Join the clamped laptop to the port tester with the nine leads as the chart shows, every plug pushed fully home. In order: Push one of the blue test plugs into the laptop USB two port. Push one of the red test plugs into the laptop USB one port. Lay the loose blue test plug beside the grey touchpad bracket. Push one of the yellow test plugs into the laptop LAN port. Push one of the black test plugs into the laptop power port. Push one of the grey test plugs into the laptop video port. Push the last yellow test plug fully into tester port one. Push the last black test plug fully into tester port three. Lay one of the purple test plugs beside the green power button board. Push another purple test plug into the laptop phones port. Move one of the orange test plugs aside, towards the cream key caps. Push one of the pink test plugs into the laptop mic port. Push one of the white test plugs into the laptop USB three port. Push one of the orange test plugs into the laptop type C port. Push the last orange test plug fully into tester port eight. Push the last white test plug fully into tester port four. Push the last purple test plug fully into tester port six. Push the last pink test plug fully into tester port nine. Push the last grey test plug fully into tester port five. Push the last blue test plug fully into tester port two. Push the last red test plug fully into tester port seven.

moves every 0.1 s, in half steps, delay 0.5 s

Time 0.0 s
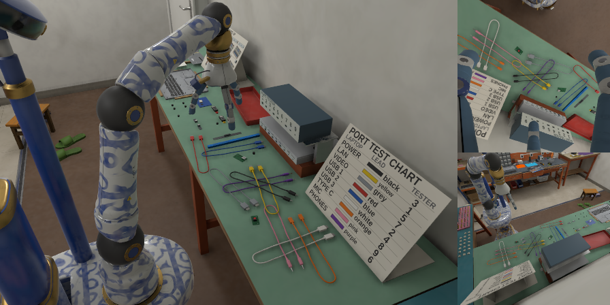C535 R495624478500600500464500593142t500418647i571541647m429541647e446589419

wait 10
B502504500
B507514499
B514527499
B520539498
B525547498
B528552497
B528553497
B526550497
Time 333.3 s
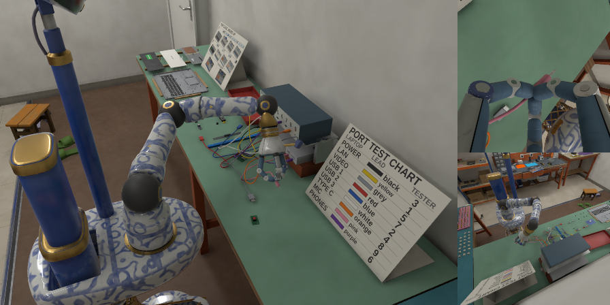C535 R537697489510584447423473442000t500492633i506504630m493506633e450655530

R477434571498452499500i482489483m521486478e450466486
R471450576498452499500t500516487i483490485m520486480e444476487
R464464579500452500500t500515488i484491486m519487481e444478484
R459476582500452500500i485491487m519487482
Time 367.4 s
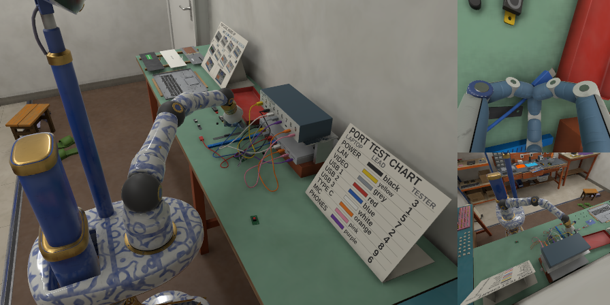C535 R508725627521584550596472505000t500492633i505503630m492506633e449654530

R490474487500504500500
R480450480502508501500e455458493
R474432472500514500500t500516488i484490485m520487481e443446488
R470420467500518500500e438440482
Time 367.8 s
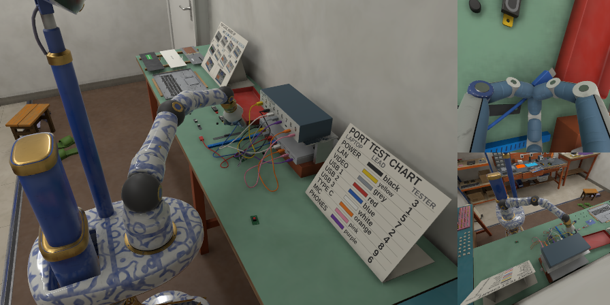C535 R508723627521584550596473505000t500492633i505504631m492506633e449654530

R473416463500520500500t500517486i482489482m522486478e439442478
R475416460500526500500t500518484i480488480m523485476e439452478
R476414459500530500500t500519484i480488479m524485475e440460476
R479414458500534500500t500519483i479487478m524485474
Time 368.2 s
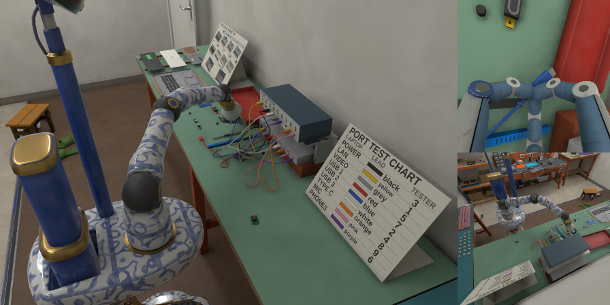C535 R506718625523584550596473502000t500492633i505503631m492506633e444649530

R483414456500540500500t500520483m524484473
R493418451498544499500
R503426444498546499500
R518442438500546500500
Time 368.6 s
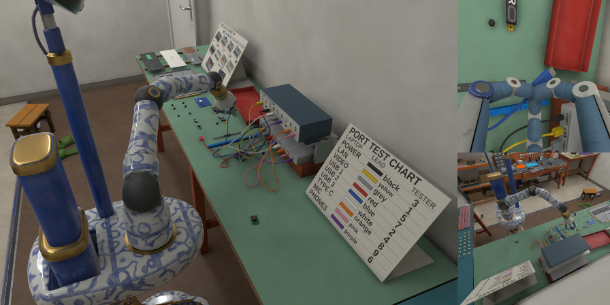C535 R501701618530583547595473488000t500492633i505504631m492506634e432637525

R537460433500546500500e484504498
R554482438498542499500
R566506455498534499500
R565522472498524499500
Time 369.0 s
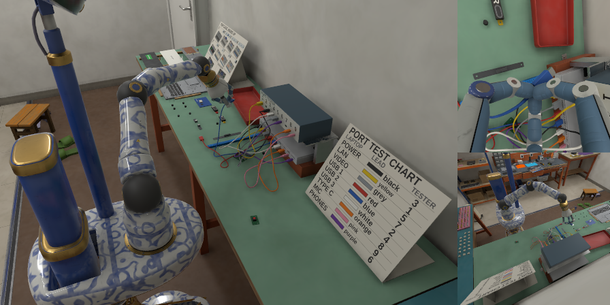C535 R498683608541583538589473463000t500492633i505504631m493506634e421631521

R553526488500514500500
R532518497
hold
R504502498
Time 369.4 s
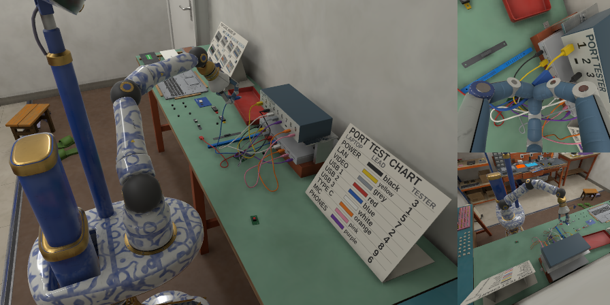C535 R505675595551583525573474437000t500492634i505504631m493506634e418630520

hold
hold
R511508506501502498500
R521516512
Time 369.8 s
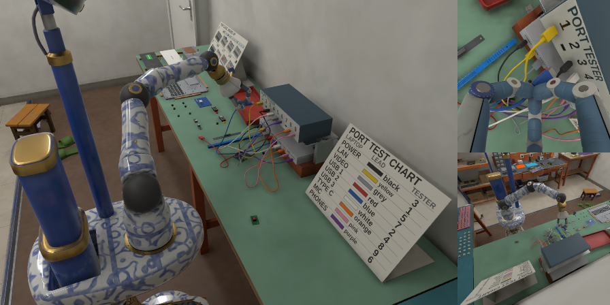C535 R515679591553583518565474429000t500492634i505504631m493506634e424634523

R534524519501500498500
R540526521501500498500
R536520518
R530514513501500498500
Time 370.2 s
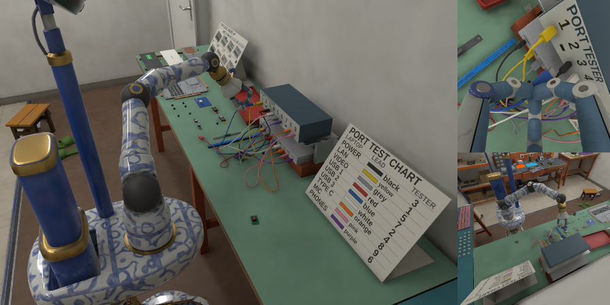C535 R516679591553583519565474429000t500492634i505504631m493506634e424634523

R518506506
hold
Rt500517485i482489482m522486478
Rt500515487i484490485m519487481
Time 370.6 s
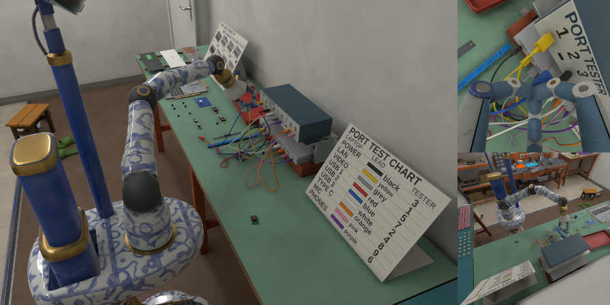C535 R522684594554582518564473428000t500492634i505504631m493506634e430638526

hold
R502498501
R505498504498498499500
R508500503
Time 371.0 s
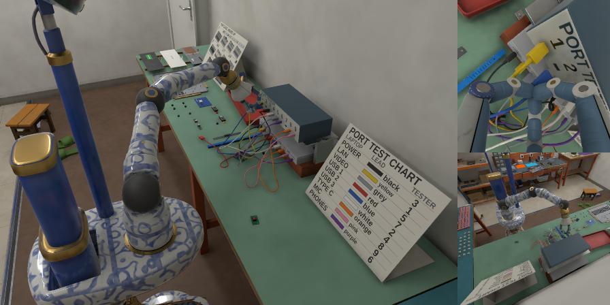C535 R526686596555581519564473428000t500492634i505504631m493506634e434640527

R509500502498500499500
R508502499
R508504499
R510502500
R510498503
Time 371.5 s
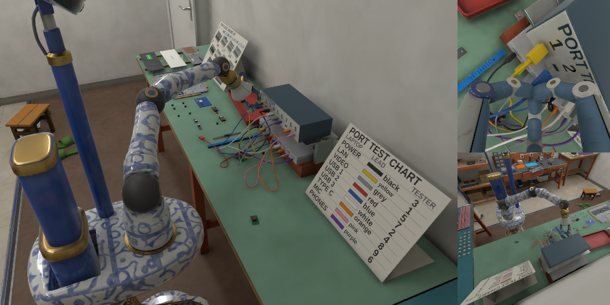C535 R526686596555581519564473428000t500492634i505504631m493506634e435640527

R512500504t500517486i482489483m521486479
R513500505t500519484i480488480m523485475
R516500505t500520482i478487477m525484472
R519500505
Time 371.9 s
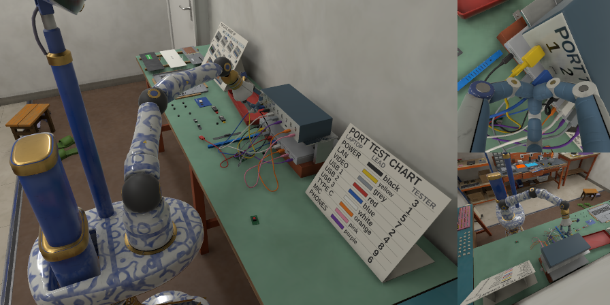C535 R528686596556581518564472429000t500492634i505504631m492506634e436641527

R522502504
R522502504
R503500500500500500500
hold
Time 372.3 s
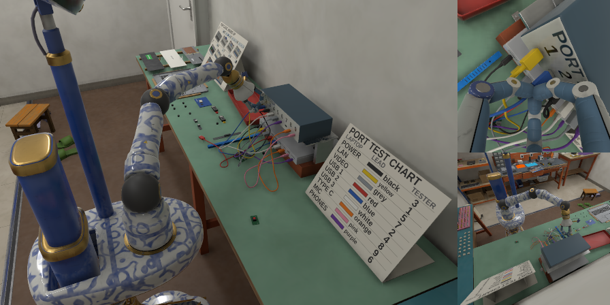C535 R529686597555581518564472429000t500492634i505504631m492506634e438641527

R503502500
hold
hold
hold
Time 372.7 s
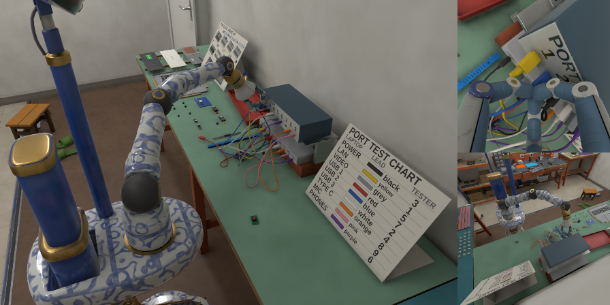C535 R530686598555581518565472429000t500492634i505504631m492506634e441642528

R502500497501500498500
R500500497
R500500497
Rt500519484i480488480m524485475
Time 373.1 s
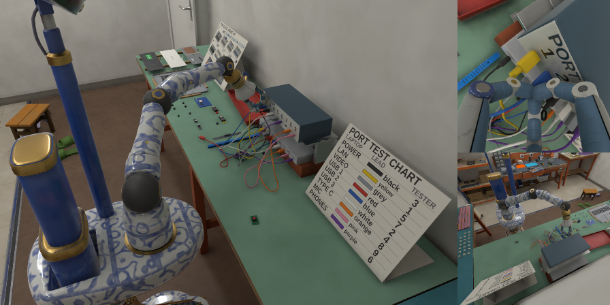C535 R530686597555581518565472429000t500492634i505504631m492506634e440641527

Rt500516487i484490484m520487480
Ri484490485m520487481
hold
hold
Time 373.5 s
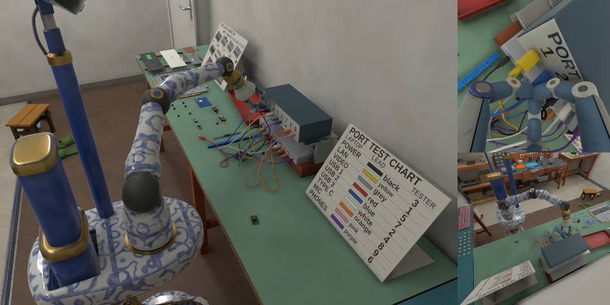C535 R530686597556581518564472429000t500492634i505504631m492506634e439641527

R497500500
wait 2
Rt500518486i482489482m522486478
Rt500519483i480488479m524485474
Rt500521481i478486476m526484471
Rt500518483i480487479m524485474
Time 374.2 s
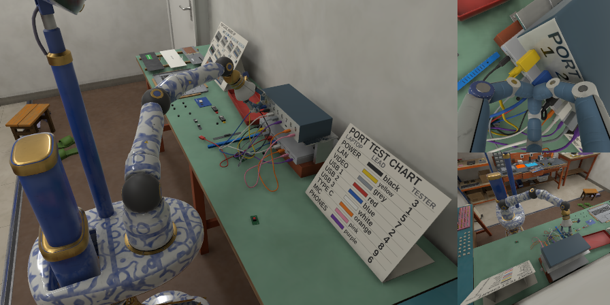C535 R530686597556581518564472429000t500492634i505504632m492506634e438641527

Rt500509490i489493489m514490485
Rt500498496i502500498m501498495
Rt500494499i507503501m496501498
R497500500i507504502m495501499
Rt500495501
Rt500496500i502501501
Rt500497500m500501500
R498494499m501500500
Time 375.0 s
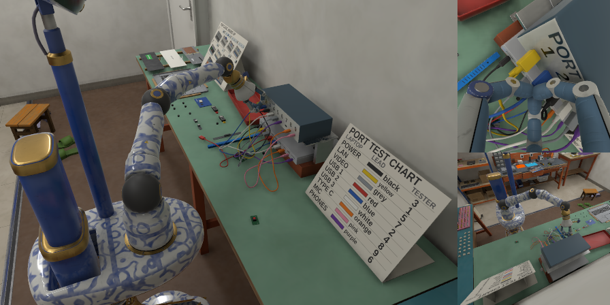C535 R530686597556581518564472429001t500491632i506503630m492506633e438641527

R496484499
R492470497t500497501i502501500m498501500
R487458495t500499500
R484452495
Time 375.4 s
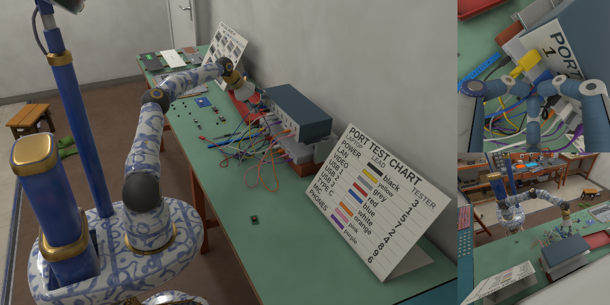C535 R530686597556581518564472429011t500486632i512507633m488506633e438641527

R484456495t500501500
R488470496
hold
hold
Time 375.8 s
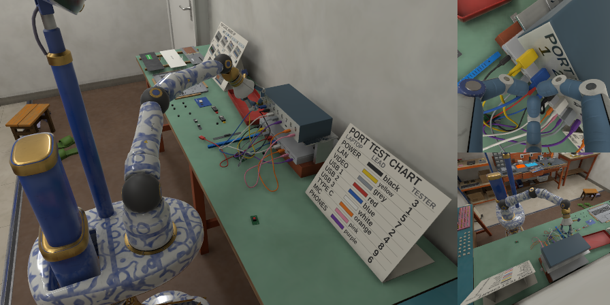C535 R529682597556581518564472429014t500483633i512507633m488507633e438640527

R500500500
hold
R489498504500494500500
R470496509499482502500
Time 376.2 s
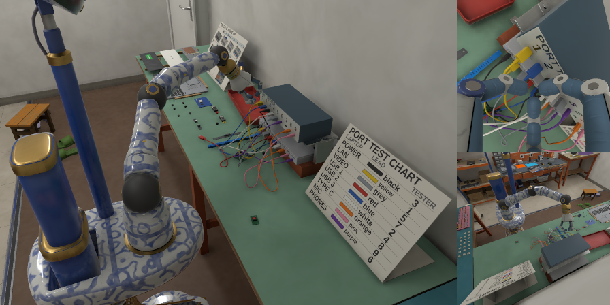C535 R526674596556581518564472429015t500484633i513508633m486508633e436636525

R445492518499468502500
R426488526500456500500
R415490530500448500500e454460471
R415494528499444502500e463458469
R423502524499444502500
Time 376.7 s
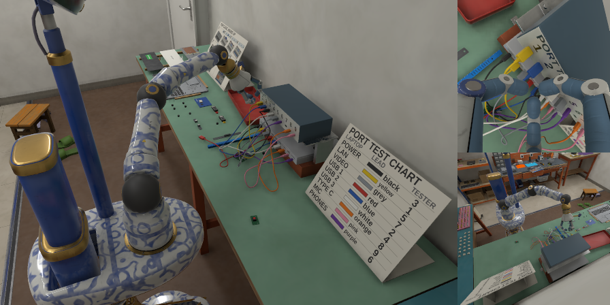C535 R525674596555581519565472430015t500484633i513508633m486508633e436635525

R431510517499444502500
R441518510499444502500
R449526503499444502500
R457532500499444502500
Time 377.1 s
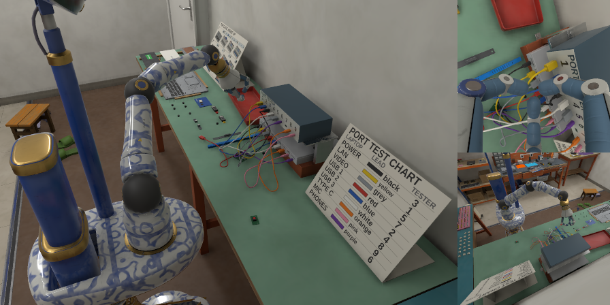C535 R511673602547581534583472452015t500484633i514508633m486508633e427628520

R461536498499442502500
R462536496499442502500e540484491
R464536494499442502500
R462538496497444500500
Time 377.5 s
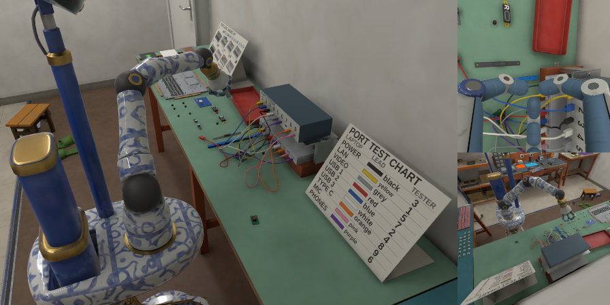C535 R497674606533582547594472484015t500484633i514508633m486508633e424619513

R462540496497442500500
R465546493497444500500
R470558487499446502500
R478572480499452502500e532526520
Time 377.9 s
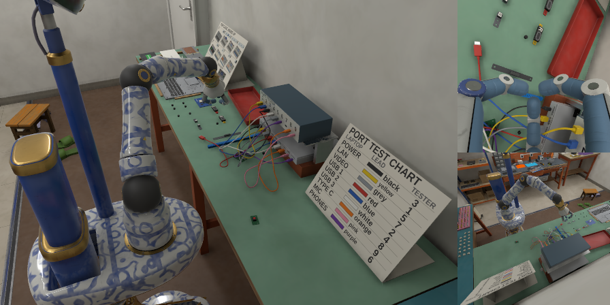C535 R487682607511583555593472523015t500484633i514508633m486508633e431613509

R488578473500462500500e527528521
R495574474500472500500
R500560477500482500500
R501540483500490500500
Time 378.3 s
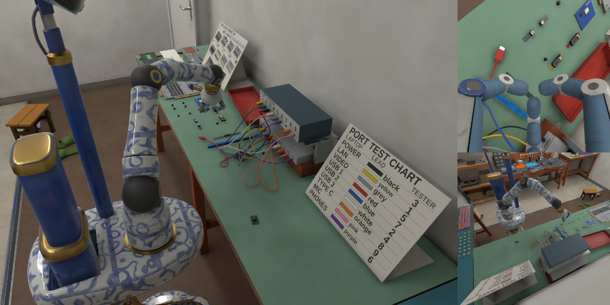C535 R477691606486584553573472562015t500484633i514508633m486508633e439614510

R499518492
hold
hold
hold
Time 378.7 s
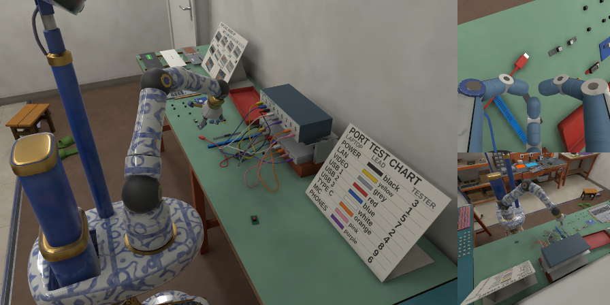C535 R474705601473584548554473579015t500484633i514508633m486508633e445619514

hold
R495518509497490500500
R488540519497480500500
R483562525500474500500
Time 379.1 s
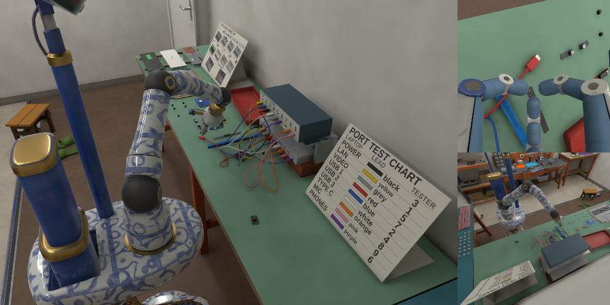C535 R473712599470584546549472583015t500484633i514508633m486508633e447620515

R479568524500474500500
R484560518500482500500
R489546511e501536518
R496524505
hold
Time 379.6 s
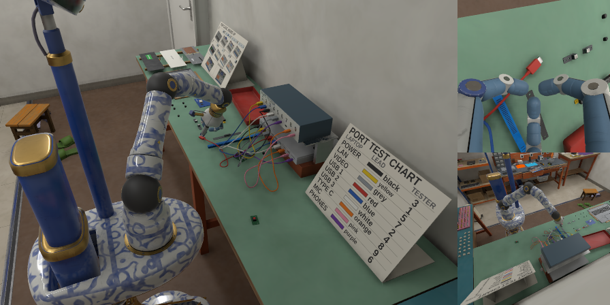C535 R472716600467584542543474586015t500484633i514508633m486508633e448624518

hold
hold
Rm498500501
R500504500t500503500i497499500m501499501
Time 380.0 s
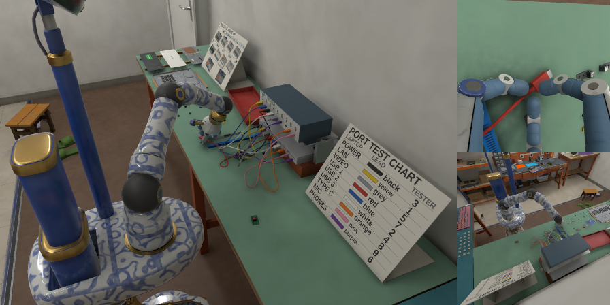C535 R469728604461584537532474591015t500484633i514508633m486508633e451635523

Rt500505500i495498500m503498501
Rt500505500m503497501
Rt500505500i496497500m503497500
Rt500505500i496497500m504497500
Rt500505500i500499500m504497500
Rt500500499i499499499m501499499
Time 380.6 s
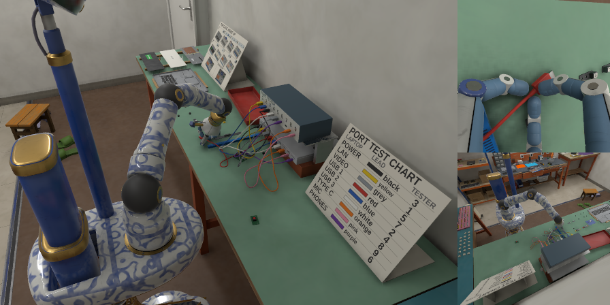C535 R469729604462584538532474591013t500485633i513507633m488508632e451635524

Rt500503496i494497495m505497495
Rt500505496i492496495m507496495
Rt500506497i492496496m508495495
Rt500506497i494496497
R497494500t500506496i494496497m508494494
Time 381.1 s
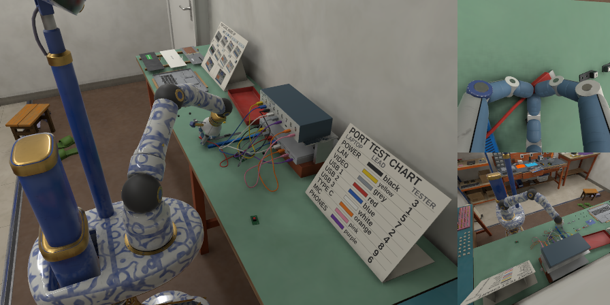C535 R469729604462584538532474591004t500491634i510505633m491505634e451636524

R497490500t500507495i493496496m509494493
R500482500i493496495m510493492
R501476498t500508494i492495494
R500474500t500509494m511493491
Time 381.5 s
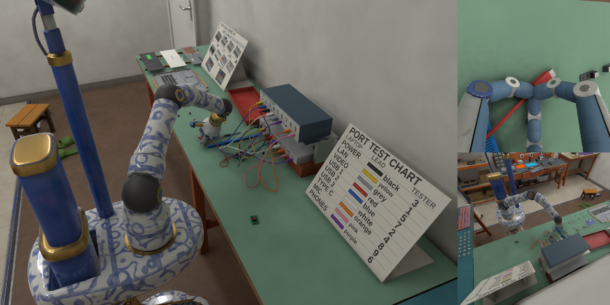C535 R469729604462584538532474591001t500491633i506504631m492506633e451636524

R500476500t500509493i491495493m512492490
Rt500510493i490494492
R500494500m513491489
Rt500511492i489493491m514491488
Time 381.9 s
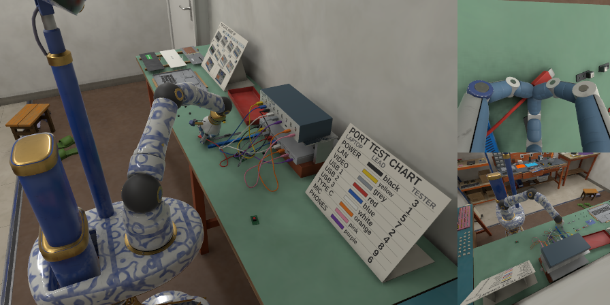C535 R469727604462584538532474591000t500491633i505503631m492506633e451635523

hold
Rt500512491i488493489m515490486
Re518492494
R501500498t500513490i486492488m516489485e539484485
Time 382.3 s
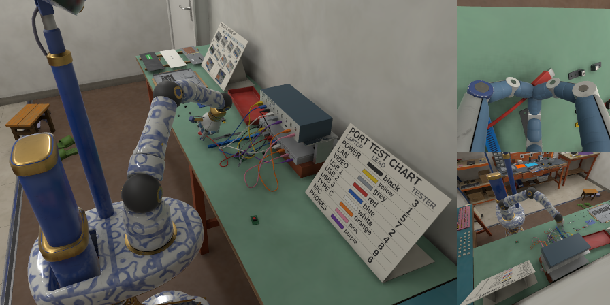C535 R469723604462584538532474591000t500491633i505503631m492506633e450632522

Re552482479
Ri485491487m518489484e553486478
Rt500514489i485491486m518488483e550492478
Rt500515488i484490485m519488482e550496478
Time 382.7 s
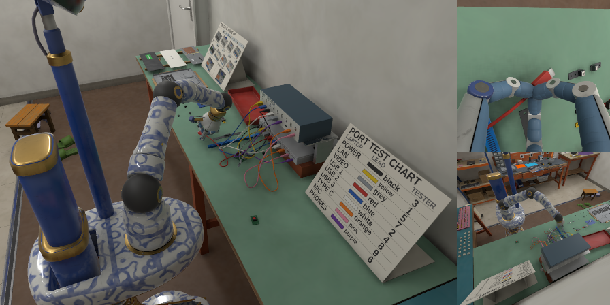C535 R469723604462584538532474591000t500492633i505503631m492506633e450632522

R503498500e549500480
Re549502480
R499484492500508500500e534484473
R495466481502516501500
